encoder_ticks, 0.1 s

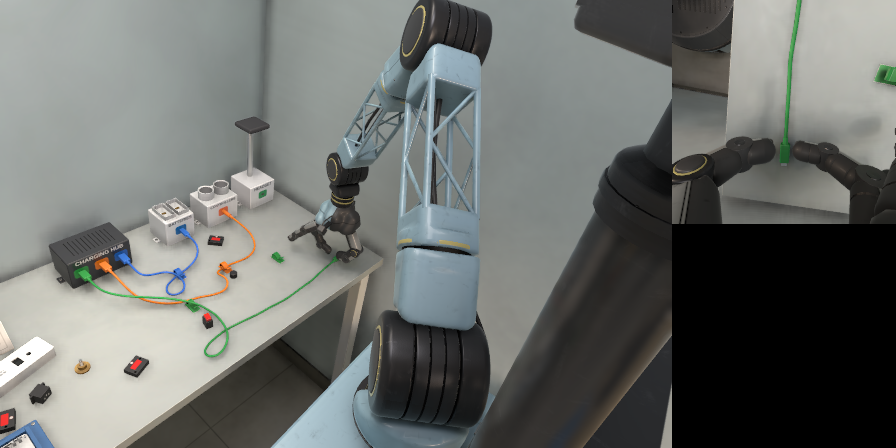R joints 57 46 15 107 -21 30 -31, 508 -455 37, 0 0 -100, 100 6 0, 18, tips 0 -21 157, 30 124 157, 0 19 160, -30 125 157. Torso joints 539. Base. Camera -37 425 879, 43 -69 -58, -79 -60 12
2695,2575,2216,3262,1804,2390,1693,18,0,-21,157,30,124,157,0,19,160,-30,125,157,539,0,0,2048

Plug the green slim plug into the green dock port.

2690,2585,2212,3255,1805,2385,1699,17,0,-22,158,30,124,157,0,19,160,-30,125,157,539,0,0,2048
